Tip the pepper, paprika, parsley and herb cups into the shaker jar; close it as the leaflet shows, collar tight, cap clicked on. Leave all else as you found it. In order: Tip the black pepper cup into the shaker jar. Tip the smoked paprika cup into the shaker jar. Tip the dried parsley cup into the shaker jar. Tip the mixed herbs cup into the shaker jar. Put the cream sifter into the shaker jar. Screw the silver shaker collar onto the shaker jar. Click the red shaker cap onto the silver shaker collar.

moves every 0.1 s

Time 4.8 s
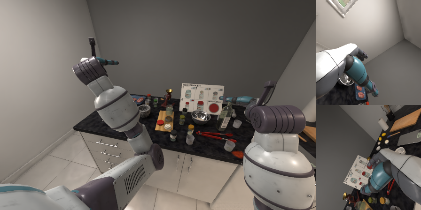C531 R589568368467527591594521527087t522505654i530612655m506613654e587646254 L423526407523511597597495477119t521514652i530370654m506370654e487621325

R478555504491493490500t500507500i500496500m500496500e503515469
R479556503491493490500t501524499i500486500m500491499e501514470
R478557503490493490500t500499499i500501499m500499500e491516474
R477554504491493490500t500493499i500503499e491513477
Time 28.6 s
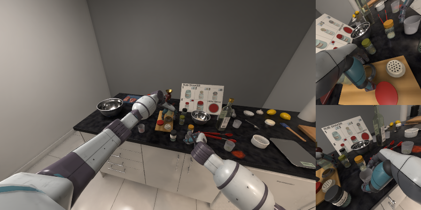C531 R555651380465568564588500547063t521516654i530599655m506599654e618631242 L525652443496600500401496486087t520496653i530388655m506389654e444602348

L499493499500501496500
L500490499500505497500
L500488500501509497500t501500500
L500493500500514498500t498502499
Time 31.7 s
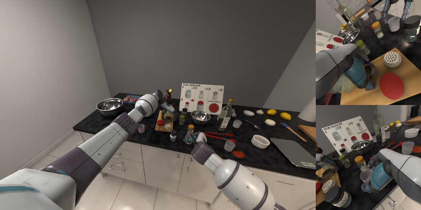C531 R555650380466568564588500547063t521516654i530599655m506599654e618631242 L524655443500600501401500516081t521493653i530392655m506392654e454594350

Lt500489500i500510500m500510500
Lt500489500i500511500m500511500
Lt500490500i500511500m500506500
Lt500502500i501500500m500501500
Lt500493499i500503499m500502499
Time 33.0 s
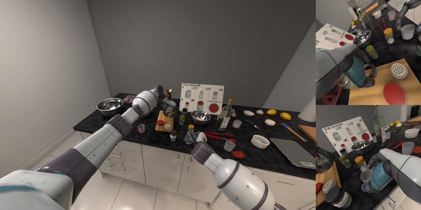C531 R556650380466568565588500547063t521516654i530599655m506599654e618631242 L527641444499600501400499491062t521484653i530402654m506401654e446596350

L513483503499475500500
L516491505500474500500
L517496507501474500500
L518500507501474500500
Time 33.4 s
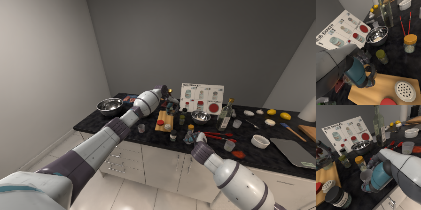C531 R556651380466568564588500547063t521516654i530599655m506599654e618631242 L534637446499600500411499454062t521484653i530402654m506401654e443599348

L518501507501473499500
L518500507501473500500
L518500507501473500500
L519500507501473500500
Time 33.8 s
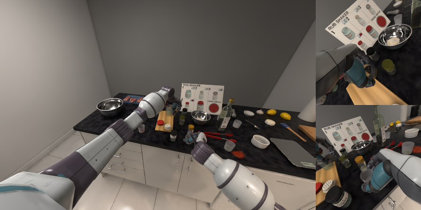C531 R556651380466568564588500547063t521516654i530599655m506599654e618631242 L542637449500600499436500423062t521484653i530402654m506401654e447602347

L519501507501474501500
L518501507501476501500
L515500506501478501500
L510501504501483501500
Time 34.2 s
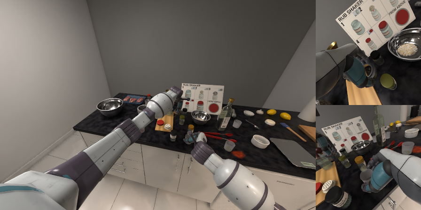C531 R555651380466568564588500547063t521516654i530599655m506599654e618631242 L548637452500600499466500406062t521484653i530402654m506401654e457601347

L507500502501490501500
L503500502500495501500
hold
L500500500
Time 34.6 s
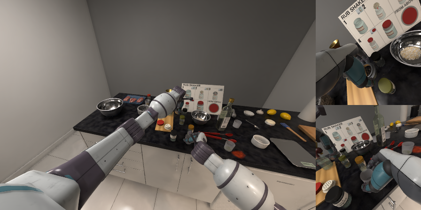C531 R556651380466568564588500547063t521516654i530599655m506599654e618631242 L550637452500600499472499404062t521484653i530402654m506401654e462600347

hold
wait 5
L500505500
L500511500
L500521500
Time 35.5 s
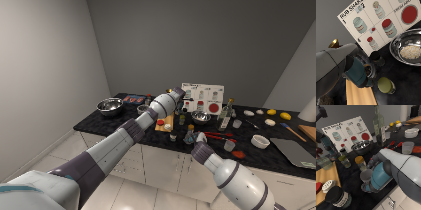C531 R556651380466568564588500547063t521516654i530599655m506599654e618631242 L550639452500600500472499404062t521484653i530402654m506401654e462601346

L500526500
L500528500
L500526500e499507497
L500520500
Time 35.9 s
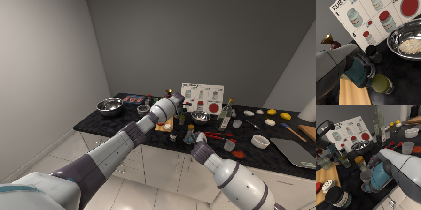C531 R556651380466568564588500547063t521516654i530599655m506599654e618631242 L550649452500600499472499404062t521484653i530402654m506401654e462604344

L499515500
L499509500
L498506500
L496504500
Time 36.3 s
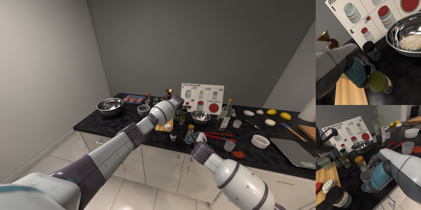C531 R555650380466568564588500547063t521516654i530599655m506599654e618631242 L549655452500600499472499404062t521484653i530402654m506401654e462605344

L493502501
L492501502
L491499502
L491500501
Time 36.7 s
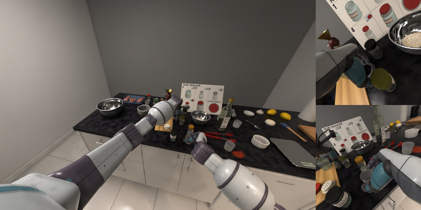C531 R555650380465568564588500547063t521516654i530599655m506599654e618631242 L546656453500600500472500404062t521484653i530402654m506401655e460606344

L491500501
L491500501
L490500502
L491500502
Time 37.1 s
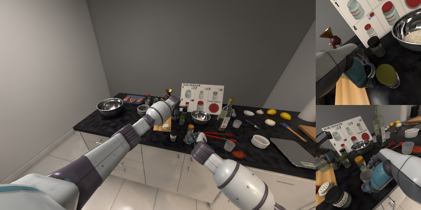C531 R555650380465568564588500547063t521516654i530599655m506599654e618631242 L543656453500600500472500404062t521484653i530402654m506401654e456607344

L492499502
L493499501
L495500501
L497500500
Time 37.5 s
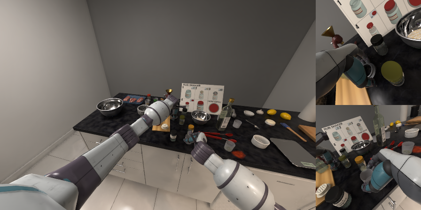C531 R555651380465568564588500547063t521516654i530599655m506599654e618631242 L540656454500600500472500404062t521484653i530402654m506401654e454607344

hold
hold
hold
hold
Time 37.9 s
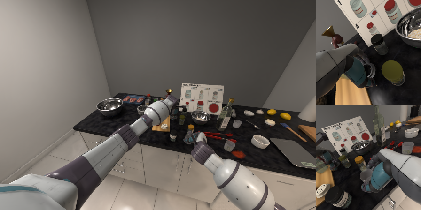C531 R555651380466568564588500547063t521516654i530599655m506599654e618631242 L539656454500600500472500404062t521484653i530402654m506401654e454607344

hold
L500500500
L503500497
L505500495
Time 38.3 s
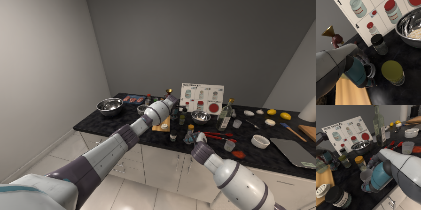C531 R555651380466568564588500547063t521516654i530599655m506599654e618631242 L539656454500600500472500404062t521484653i530402654m506401654e454608344

L504500496
L502500498
hold
hold
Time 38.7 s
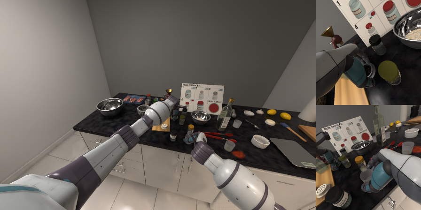C531 R555650380466568564588500547063t521516654i530599655m506599654e618631242 L541656452500600500472500404062t521484653i530402654m506401654e454608343

hold
hold
L500501500
hold
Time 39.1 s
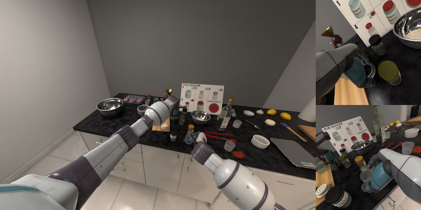C531 R555650380466568564588500547063t521516654i530599655m506599654e618631242 L541656452500600500472500404062t521484653i530402654m506401654e454608343

L500501500
hold
hold
L500501500
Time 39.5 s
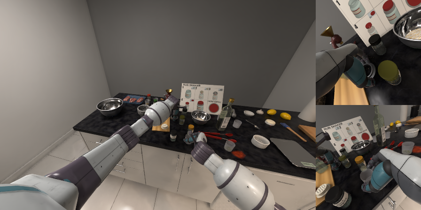C531 R555651380466568564588500547063t521516654i530599655m506599654e618631242 L541656452500600500472499404062t521484653i530402654m506401654e454608343

L500502500
hold
hold
Lt503462492i500526495m500516497
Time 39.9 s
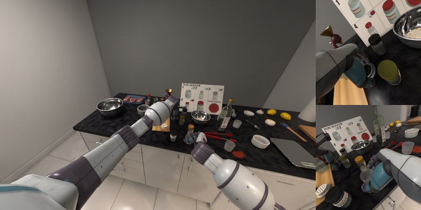C531 R555651380466568564588500547063t521516654i530599655m506599654e618631242 L541657452500600500472500404062t521484653i530402654m506401654e455608343

hold
hold
L500501500
L500502500
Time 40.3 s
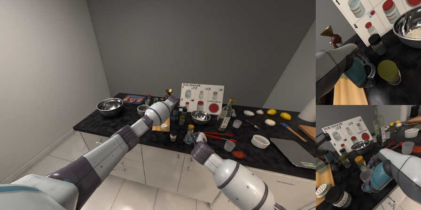C531 R555651380466568564588500547063t521516654i530599655m506599654e618631242 L541657452500600500472500404062t521484653i530403655m505401655e455608343

hold
Lt503463493i499524496
hold
hold
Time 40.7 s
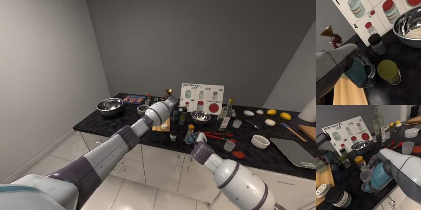C531 R555651380466568564588500547063t521516654i530599655m506599654e618631242 L541657452500600500472499404062t521484653i530403655m505401655e455608343

L500503500t503464493m501515497
hold
L500504500
hold
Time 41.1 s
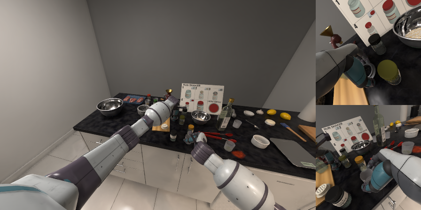C531 R556651380466568564588500547063t521516654i530599655m506599654e618631242 L541657453500600500472499404062t521485653i530403655m505402655e455608343

Lt503464493i500523496
hold
hold
hold
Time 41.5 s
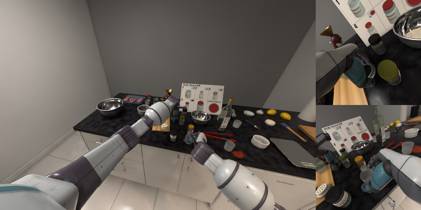C531 R556651380466568564588500547063t521516654i530599655m506599654e618631242 L541657453500600500472499404062t521485653i531403655m506402655e455608343

hold
L500503500501500500500
L500503499502500500500
L500502499503500499500
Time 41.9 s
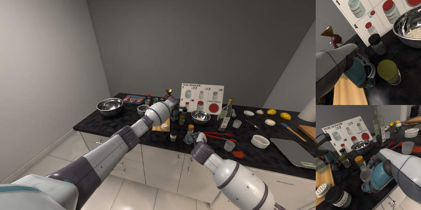C531 R555651380466568564588500547063t521516654i530599655m506599654e618631242 L541657452500600500472500404062t521485653i531404655m506401655e454609343

L500501500504500499500
L501501503504499499500
L502501506503497500500
L504502508501497500500
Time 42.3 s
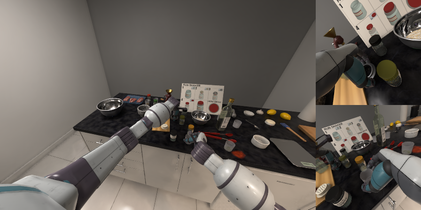C531 R556650380466568564588500547063t521516654i530599655m506599654e618631242 L541656453501600505473505404062t521485653i531404655m506402655e454610343

L505502510501496500500
L505502510501496500500t503465493i499522496m500514497
L505502510501496499500
L504502510501496499500
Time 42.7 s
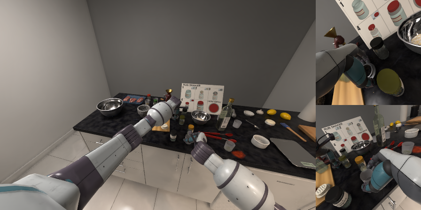C531 R555650380466568565588500547063t521516654i530599655m506599654e618631242 L543656457501600505479505402062t521485653i531404655m505402655e459607343

L504502510501497500500
L503502511501497500500
L503503511501497500500
L503502511501497500500
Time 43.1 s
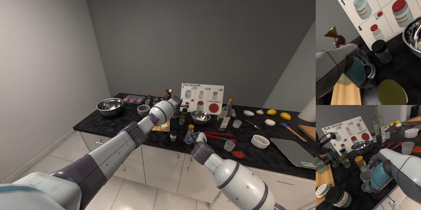C531 R555650380466568565588500547063t521516654i530599655m506599654e618631242 L544656461501600505483505402062t521485653i530404655m505402655e465603344

L502502511501497500500
L502503512
L502502512501498500500
L502503511501497499500
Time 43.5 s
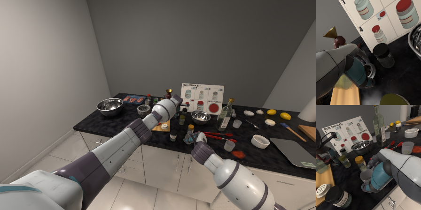C531 R556650380466568565588500547063t521516654i530599655m506599654e618631242 L546656465500600505486505401062t521485653i530404655m505402655e472598345

L502503511501497499500
L503502511501497500500
L502502512501497500500
L503503512501498500500
